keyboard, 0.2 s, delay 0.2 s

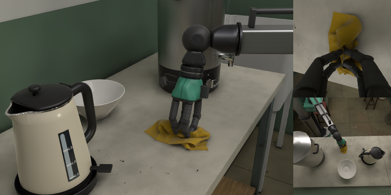R 85 455 713, -14 97 -22, 52 26 82, 0, tips 18 -4 146, 18 11 145, -18 7 146, -18 -7 146. Camera 479, -1 44 90, 100 3 0

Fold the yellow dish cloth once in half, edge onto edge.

> d16 r2 s9 k1 j1
